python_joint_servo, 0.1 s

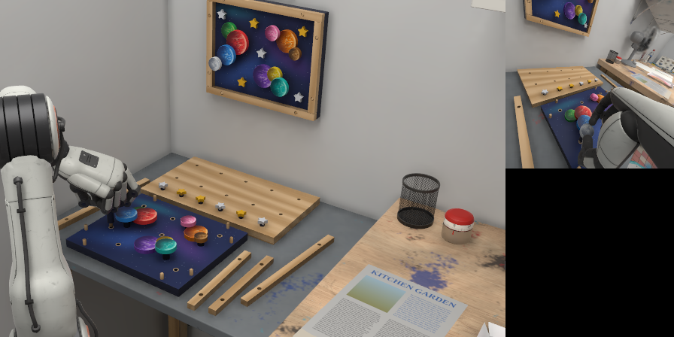R joints -52 9 108 -70 84 110, 505 303 79, 26 10 -96, 52 -85 5, 13, tips 24 42 155, 25 89 157, 9 64 89, -15 61 79, -31 59 72. Torso joints 340. Base. Camera -470 -688 886, 75 47 -46, 55 -84 3
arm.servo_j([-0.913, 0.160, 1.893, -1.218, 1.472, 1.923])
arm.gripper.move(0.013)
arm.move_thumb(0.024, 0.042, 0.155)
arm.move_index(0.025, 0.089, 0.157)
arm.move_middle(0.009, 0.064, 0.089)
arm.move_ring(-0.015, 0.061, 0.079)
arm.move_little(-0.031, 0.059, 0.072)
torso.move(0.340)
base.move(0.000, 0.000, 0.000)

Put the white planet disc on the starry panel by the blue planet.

arm.servo_j([-0.913, 0.160, 1.897, -1.217, 1.470, 1.927])
arm.gripper.move(0.000)
arm.move_thumb(0.025, 0.047, 0.153)
arm.move_index(0.026, 0.083, 0.154)
arm.move_little(-0.031, 0.060, 0.072)
